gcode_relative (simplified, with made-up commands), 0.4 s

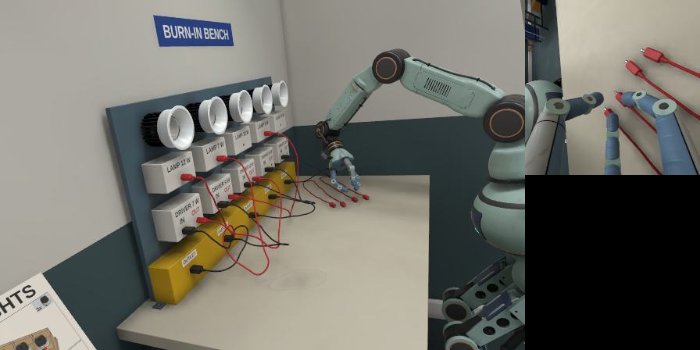R 431 -40 855, -43 57 -70, 43 -55 -71, 29, tips 0 -22 146, 20 11 146, -19 11 147. Base. Camera 174 1262 1298, 40 -88 -27, -92 -38 -13

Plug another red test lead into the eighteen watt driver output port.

G91 G1 X-4.1 Y6.3 Z-24.8 A0.0 B0.0 C0.2 S28.3
